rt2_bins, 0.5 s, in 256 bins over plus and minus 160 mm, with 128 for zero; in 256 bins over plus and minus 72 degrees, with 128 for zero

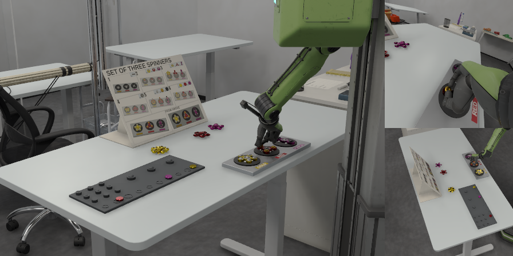R 78 -607 31, 25 -18 -95, -57 -82 0, 4, tips 18 33 107, 18 59 108, 7 45 63, -11 43 57. Camera 283 1114 668, 2 -95 -32, -100 -2 0

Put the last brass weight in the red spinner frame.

0 128 128 124 128 128 127 255 128 128 128 128 128 128 128 128 128 128 128 128
